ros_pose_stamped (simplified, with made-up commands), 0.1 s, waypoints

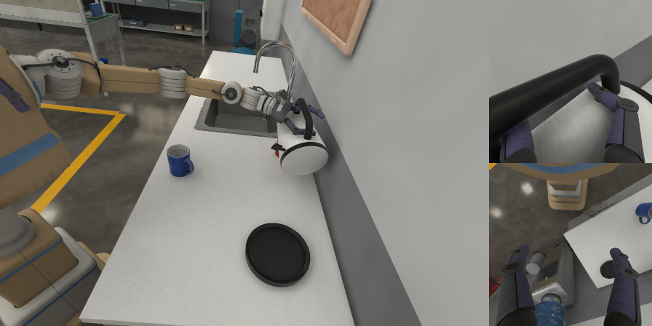R 279 56 1333, 0 0 -100, 0 100 0, 126, tips 0 -74 146, 0 74 147. L 584 733 1156, 99 11 -8, 8 -94 -32, 63, tips 0 36 145, 0 -44 147. Camera 730 37 1527, -37 67 -64, 83 56 10
right_pose: {position: {x: 0.2789, y: 0.0563, z: 1.3334}, orientation: {x: 0.000, y: -1.000, z: 0.001, w: 0.001}}
right_gripper: {position: 0.1261}
right_thumb: {thumb_x: 0.0000, thumb_y: -0.0744, thumb_z: 0.1461}
right_index: {index_x: 0.0000, index_y: 0.0736, index_z: 0.1467}
left_pose: {position: {x: 0.5840, y: 0.7325, z: 1.1565}, orientation: {x: -0.730, y: 0.078, z: -0.662, w: 0.149}}
left_gripper: {position: 0.0634}
left_thumb: {thumb_x: 0.0000, thumb_y: 0.0359, thumb_z: 0.1455}
left_index: {index_x: 0.0000, index_y: -0.0441, index_z: 0.1466}

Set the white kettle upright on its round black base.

right_pose: {position: {x: 0.2790, y: 0.0554, z: 1.3333}, orientation: {x: 0.000, y: -1.000, z: 0.000, w: 0.001}}
left_pose: {position: {x: 0.5838, y: 0.7322, z: 1.1580}, orientation: {x: -0.730, y: 0.075, z: -0.663, w: 0.145}}
left_gripper: {position: 0.1178}
left_thumb: {thumb_x: 0.0000, thumb_y: 0.0749, thumb_z: 0.1405}
left_index: {index_x: 0.0000, index_y: -0.0609, index_z: 0.1424}
